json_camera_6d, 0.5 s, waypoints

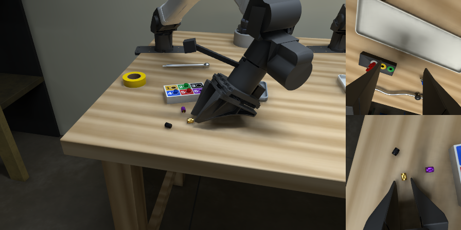R 51 -2 576, -49 78 38, -19 -52 83, 26. L 552 -138 608, -4 88 48, 100 6 -2, 75. Camera 331, -1 -84 -54
{"right": {"position": [0.051, -0.002, 0.576], "rotation": [-0.849, -0.336, -0.409, -0.192, -0.524, 0.830], "gripper": 0.026}, "left": {"position": [0.552, -0.138, 0.608], "rotation": [0.047, -0.480, 0.876, 0.998, 0.056, -0.023], "gripper": 0.075}}

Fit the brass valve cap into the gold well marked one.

{"right": {"position": [0.048, 0.004, 0.581], "rotation": [-0.850, -0.339, -0.404, -0.184, -0.528, 0.829], "gripper": 0.021}, "left": {"position": [0.551, -0.138, 0.608], "rotation": [0.048, -0.481, 0.876, 0.998, 0.056, -0.023], "gripper": 0.075}}
